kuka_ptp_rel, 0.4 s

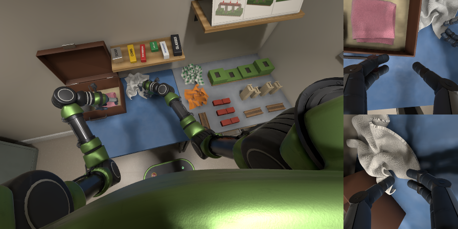R joints -17 11 79 57 -32 119, 641 42 48, 38 38 -84, -60 -59 -54, 22, tips 0 -20 145, 12 19 147, -12 19 147. L joints 15 7 111 55 -108 93, 528 225 155, 26 -15 -95, -1 -99 15, 43, tips 0 31 146, 12 -30 147, -12 -30 146. Torso joints 656. Base. Camera 92 -13 839, 40 -10 -91, -24 -97 0

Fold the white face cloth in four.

R: PTP_REL {A1 -0.28, A2 1.03, A3 -3.12, A4 2.77, A5 1.31, A6 -3.21}
R: GRIP(21.7)
L: PTP_REL {A1 -4.99, A2 -4.57, A3 1.11, A4 -1.24, A5 1.13, A6 0.98}
L: GRIP(43.5)
